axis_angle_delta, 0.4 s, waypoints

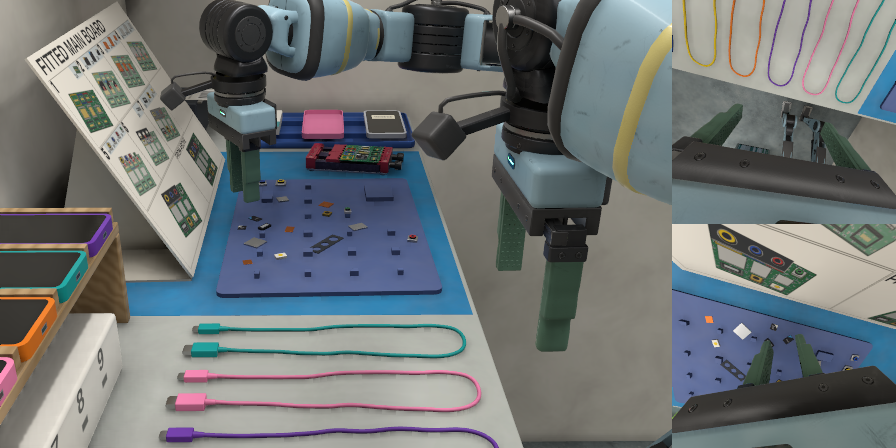R 660 -214 58, 0 -1 -100, 48 -88 1, 32. L 404 226 142, 0 0 -100, 0 -100 0, 110. Base. Camera 572 722 426, -3 -91 -41, -100 4 0

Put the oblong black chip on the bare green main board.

right position: -2.0 2.2 -0.8; rotation: 0.00 0.02 1.00 19.9
left position: 0.0 0.0 0.0
